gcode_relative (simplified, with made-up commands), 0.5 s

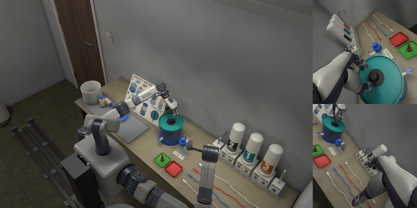R 420 -404 402, 0 1 -100, 92 39 0, 96, tips 15 -12 123, 21 106 124, 4 106 125, -13 107 122, -28 104 102. L 663 73 242, -1 -1 -100, -7 100 -1, 41, tips 15 -19 125, 23 -75 125, 6 -74 125, -10 -40 66, -21 -39 59. Base. Camera -320 -777 1519, 52 53 -67, 71 -71 -1

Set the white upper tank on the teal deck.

T2 G91 G1 X0.0 Y0.0 Z0.0 A0.0 B0.0 C0.0 S41.0
M100 (base) 0.0 107.9 0.1
